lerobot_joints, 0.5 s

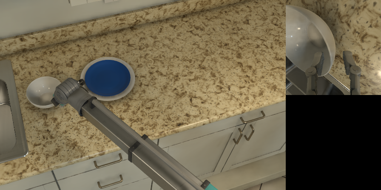R joints 61 218 209 0 -61 -90, 529 -879 71, 23 -42 -88, -42 77 -48, 30. Torso joints 776. Camera 521 0 1334, -21 -52 -82, -94 33 3
{"j1.pos": 61.4, "j2.pos": 218.1, "j3.pos": 208.7, "j4.pos": 0.3, "j5.pos": -61.2, "j6.pos": -90.5, "grip.pos": 43, "t1.pos": 775.8}

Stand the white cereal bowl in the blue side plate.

{"j1.pos": 61.4, "j2.pos": 233.3, "j3.pos": 224.0, "j4.pos": 0.0, "j5.pos": -69.6, "j6.pos": -90.4, "grip.pos": 43, "t1.pos": 775.2}
